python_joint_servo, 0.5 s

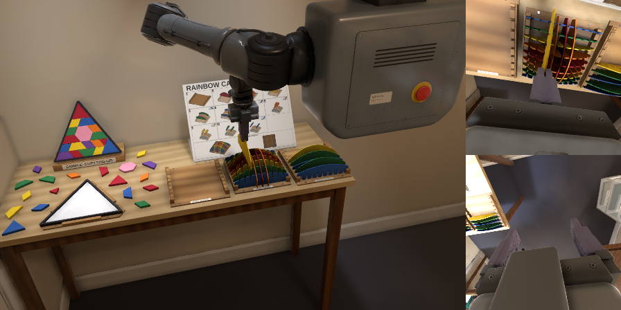R joints -25 136 18 101 -66 37 126, 465 -437 411, 0 0 -100, 0 -100 0, 94. L joints 101 41 -125 117 -61 -4 -18, 401 215 157, 0 0 -100, -1 -100 0, 2. Torso joints 649. Base. Camera -777 506 840, 83 -18 -53, -23 -97 -4
right.servo_j([-0.443, 2.369, 0.308, 1.755, -1.144, 0.639, 2.206])
right.gripper.move(0.094)
left.servo_j([1.767, 0.708, -2.185, 2.039, -1.071, -0.075, -0.319])
left.gripper.move(0.002)
torso.move(0.649)
base.move(0.000, 0.000, 0.000)

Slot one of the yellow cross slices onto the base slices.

right.servo_j([-0.453, 2.362, 0.308, 1.761, -1.135, 0.625, 2.212])
left.servo_j([1.603, 0.690, -2.161, 1.938, -1.024, -0.171, -0.391])
left.gripper.move(0.000)
torso.move(0.656)
